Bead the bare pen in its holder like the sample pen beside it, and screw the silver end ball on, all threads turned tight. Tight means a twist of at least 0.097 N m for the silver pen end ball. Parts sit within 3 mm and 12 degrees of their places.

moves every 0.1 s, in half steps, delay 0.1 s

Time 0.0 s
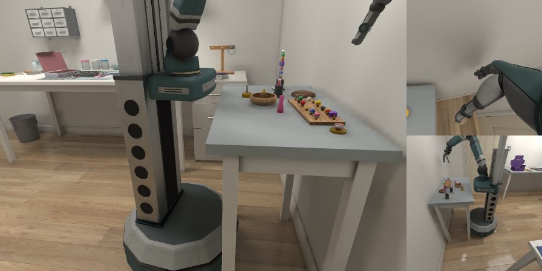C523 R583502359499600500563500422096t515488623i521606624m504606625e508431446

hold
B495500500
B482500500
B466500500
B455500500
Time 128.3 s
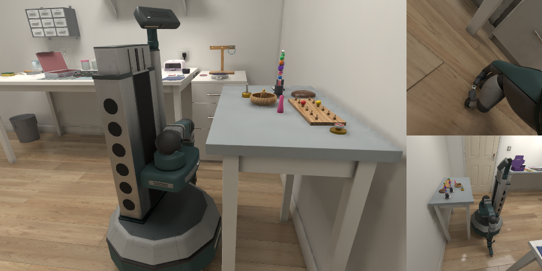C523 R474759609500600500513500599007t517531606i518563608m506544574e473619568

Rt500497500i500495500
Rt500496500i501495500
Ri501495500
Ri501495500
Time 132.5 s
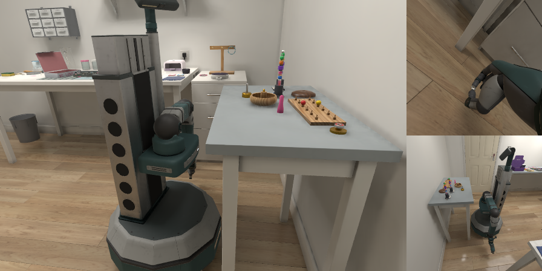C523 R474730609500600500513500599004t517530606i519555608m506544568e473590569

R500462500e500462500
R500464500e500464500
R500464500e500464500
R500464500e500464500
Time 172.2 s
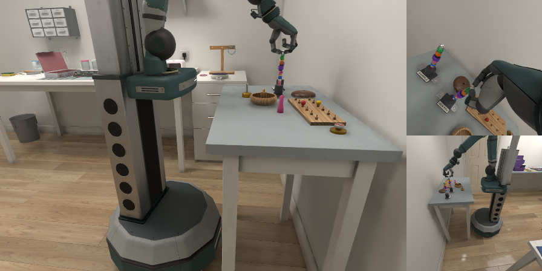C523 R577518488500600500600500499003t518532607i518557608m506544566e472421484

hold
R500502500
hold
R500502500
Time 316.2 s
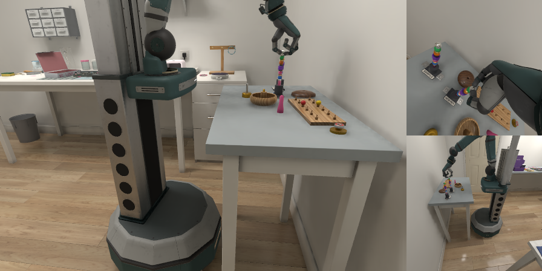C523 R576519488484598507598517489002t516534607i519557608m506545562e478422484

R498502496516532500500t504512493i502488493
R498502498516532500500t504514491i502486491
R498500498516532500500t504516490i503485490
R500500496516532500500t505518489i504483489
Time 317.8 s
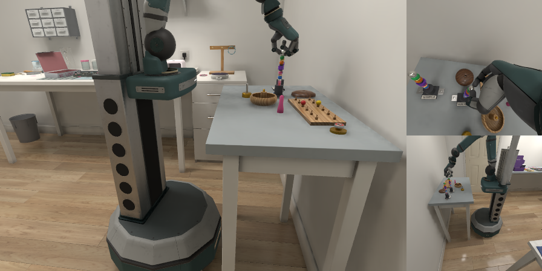C523 R576519488497592539580526446004t516532607i519558608m506545562e475421484

Rt501495499m500499506
Rt501498499m500500506
Rt501501499m500500506
R500500500496490500500m500500506
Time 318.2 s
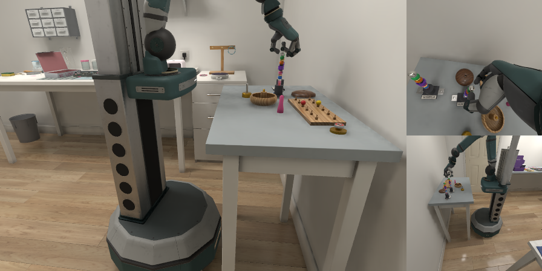C523 R576519488497592539580526446014t517526607i518567608m506544568e475421484

R500500502488478501500
R502500502486470500500m500500503
R502498502484468500500
R502498502484468500500
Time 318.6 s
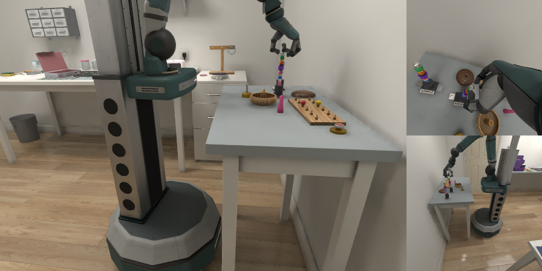C523 R576519488491595530588522457014t517526606i518567608m506544574e476422484

R500498502484468502500
R500500502484468502500
R500500504484468500500
R502500504486468500500
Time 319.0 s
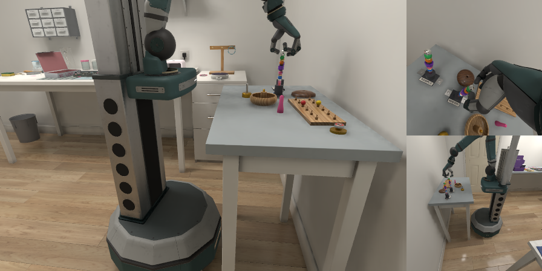C523 R576519487485598516596519477014t517527606i518567608m506544574e477422484

R502498502484468500500
R500500502484468500500
R500500504484468500500
R500500504484468500500
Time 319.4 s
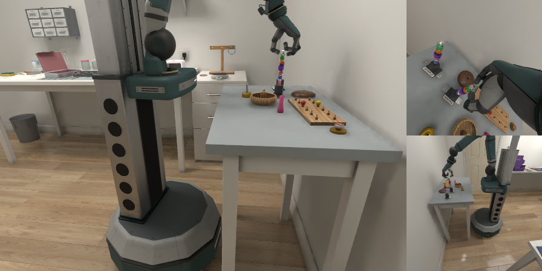C523 R576519487483599500599517499014t517527606i518567608m506544574e478422484

R500500504484468502500
R500498504484468500500
R500498502484468500500
R500500502484468500500
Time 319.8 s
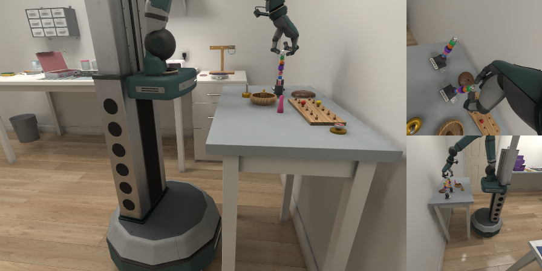C523 R577519487485598485596518521014t517527606i518567608m506544574e479422484

R500500502484468500500
R498500504484468500500
R498500504484468500500
R498500504484466500500
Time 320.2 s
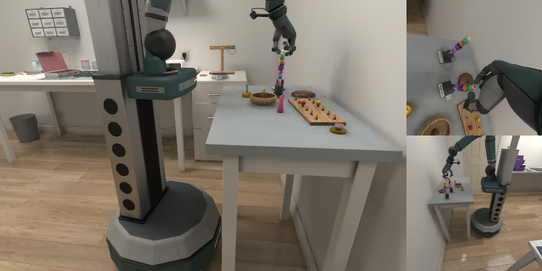C523 R577519487490595471588522541014t517527606i518567608m506544574e479422485

R500500502486468500500
R500500502490478499500
hold
hold
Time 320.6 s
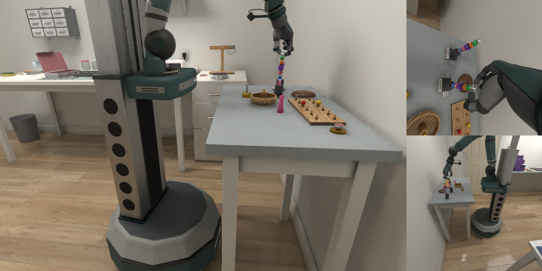C523 R577519487497592461579526555014t517527606i518567608m506544574e479422485

Rt500504500i500496500
Rt500505500i500495500
Ri500495500
Ri500495500
Ri501494500
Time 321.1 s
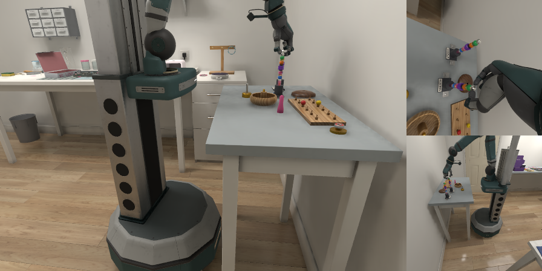C523 R577519487497592461579526555008t517531606i518563608m506544574e479422485

Rt500502500i501494500
Rt500503500i501494500
Rt500501500i500499499
Rt501505497i501494496m500500499
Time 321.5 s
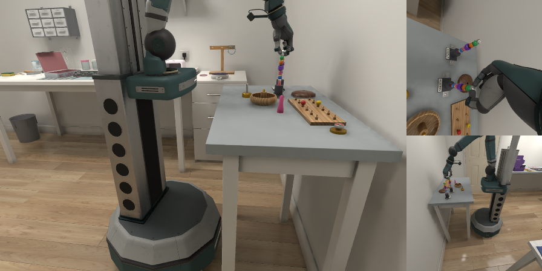C523 R577519487497592461579526555003t517532607i519557609m506544574e479422485

Rt502512493i503488492m500500497
Rt503519489i504482488
Rt502518489m500500497
Rt502517490i504483489m500500497
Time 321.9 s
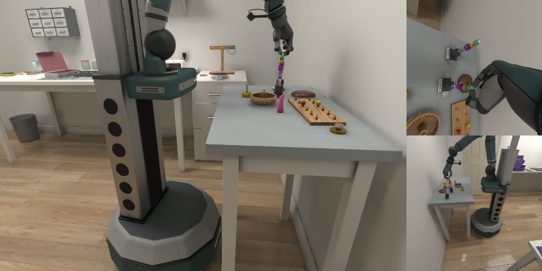C523 R577519487497592461579526555002t518533606i518557608m506544572e479422485

R500500498504512502500t501513493i503486492m500500497
R500500496512524501500t501509495i502490494m500500497
R500500496514532500500m500500497
R500500496516534500500m500500497
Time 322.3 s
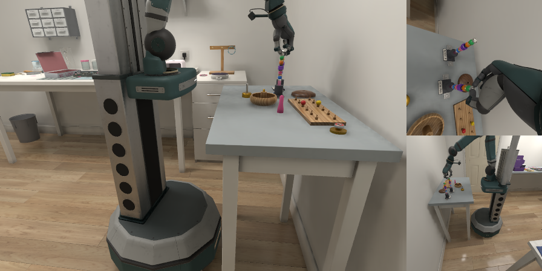C523 R577519487493594467585523547002t517533607i518557609m506544568e479422485

R502502496516534500500
R502502496514532500500m500500497
R500502496514532500500t502510494i502488493
R500502496516534500500t503513493i503486492m500501498
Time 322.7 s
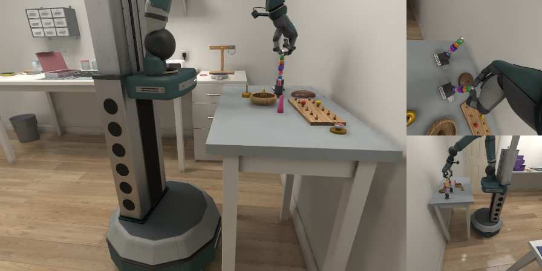C523 R577519487486597480594519527002t516534607i518557609m506544564e479422485

R500502496516534500500t503515492i503484490
R500502496516532500500t504516490i504483488
R500502496516532500500t504518489i504481487
R500502496516534500500t505519488i504480486
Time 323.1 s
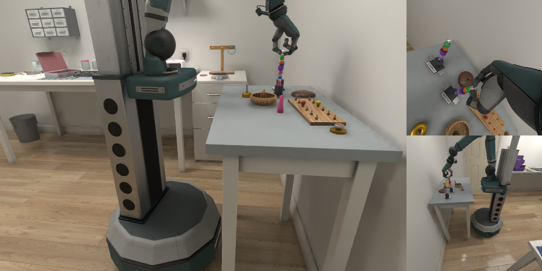C523 R576519488483598496598517506002t515534607i519557609m506545563e478422484

R500502496516532500500
R500502496516532500500
R498502496516532500500
R498502496516532500500
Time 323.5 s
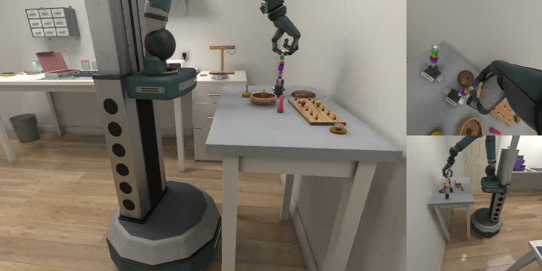C523 R576519488484598511597518484002t515534607i518557609m506545563e478422484

R500502496516532500500
R500502496516532500500
R498502496516532500500
R498502496516532498500
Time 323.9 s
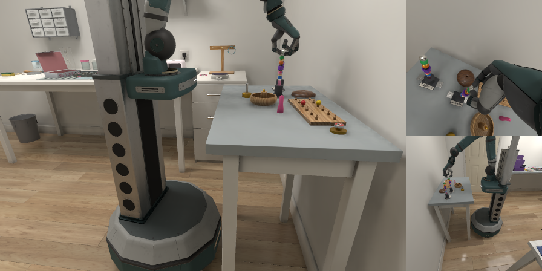C523 R576519488488596526591521463002t516534607i518557609m506545563e477422484

R498502496516532498500
R498502496514530500500
R500502498510520501500
Rt506520486i504482487
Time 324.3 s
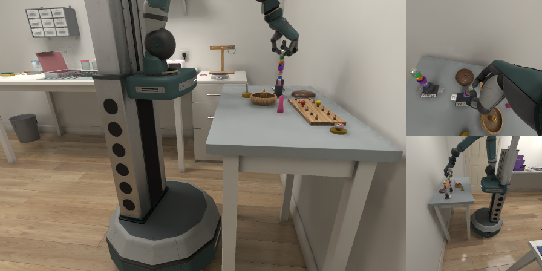C523 R576519488496592538581525447002t515533607i518556608m506545563e475421484

hold
R500500500500500500500
hold
Rt505518489i503484490
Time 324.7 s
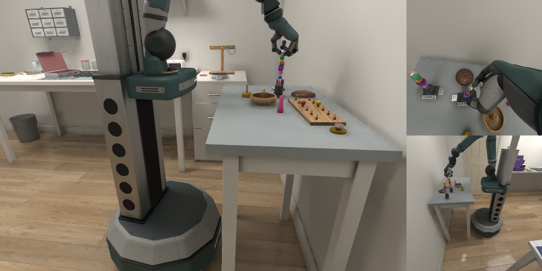C523 R576519488497592539580526445002t516534607i519556608m506545563e475421484

Rt502508496i501493496
Rt500499500i500501500
Rt500497500i500503500
Rt501495501i500505500
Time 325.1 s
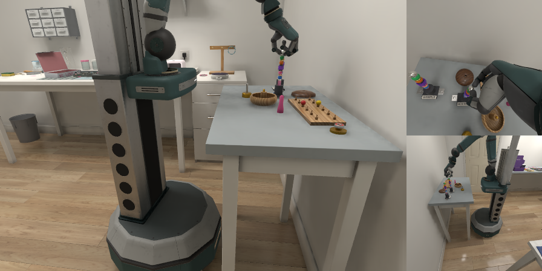C523 R576519488497592539580526445002t515533607i519557608m506545563e475421484

Rt501491499i499511499m500499504
Rt501495499i499509499m500498507
Rt501498499i499505500m500498508
Rm500500506
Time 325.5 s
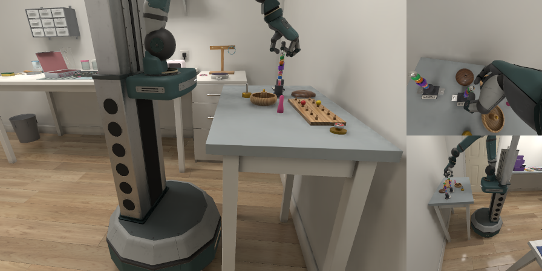C523 R576519488497592539580526445014t516526607i518567607m506543568e475421484

R500500500494490501500m500501504
R502500500488478501500m500501503
R502500502486470500500t500501500
R502498502484468500500
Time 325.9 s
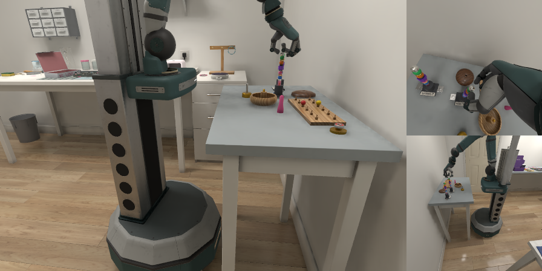C523 R576519488492594533585523453014t517526607i517567608m506544574e476422484

R500498502484468500500
R502500502484468502500
R502500502484468502500
R500500504484468500500
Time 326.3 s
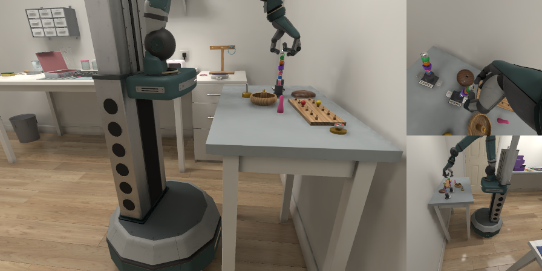C523 R576519487486597519594519472013t517527607i517567608m506544574e477422484

R500498504486468500500
R500498502484468500500
R502500502484468500500
R500500504484468500500
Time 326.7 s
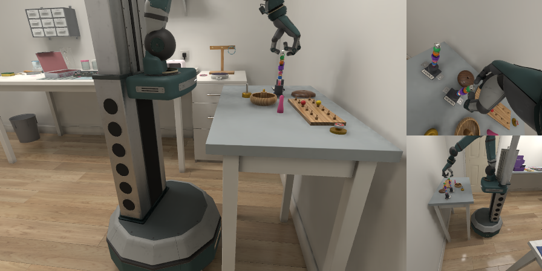C523 R576519487483598504598517494013t517527607i517567608m506544574e478422484

R500500504484468502500
R500500504484468500500
R500500504484468500500
R500498502484468500500
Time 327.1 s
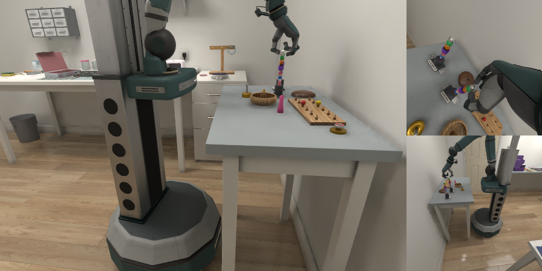C523 R577519487484598489597518516013t517527607i517567608m506544574e479422484

R500500502484468500500
R500500502484468500500
R498500504484468500500
R498500504484468500500
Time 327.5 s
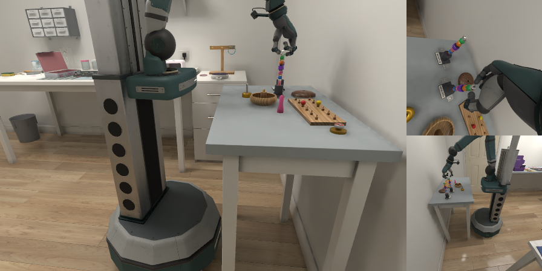C523 R577519487488596474591521536013t517527607i517567608m506544574e479422485

R498500504484466500500
R500500502486468500500
R500500502490478499500
hold
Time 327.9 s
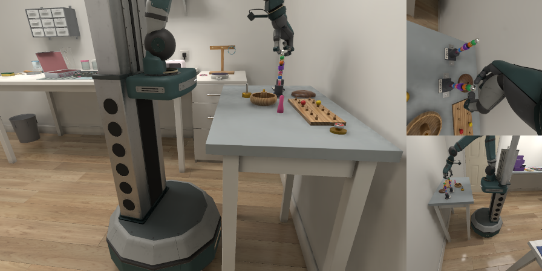C523 R577519487496592462580525554013t517527607i517567608m506544574e479422485

hold
Rt500503500i500496500
Rt500505500i500495500
Ri501495500
Ri501494500
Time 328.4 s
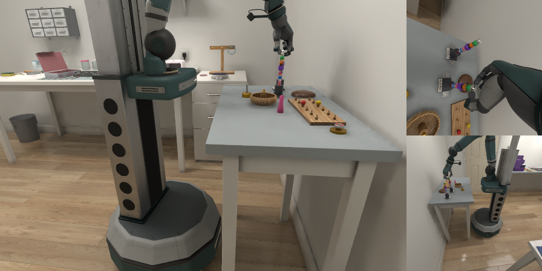C523 R577519487497592461579526555010t517529607i517564608m506544574e479422485

Ri501494500
Rt500502500i500494500
Rt500503500i500494500
Rt501504497i501495497m500500499
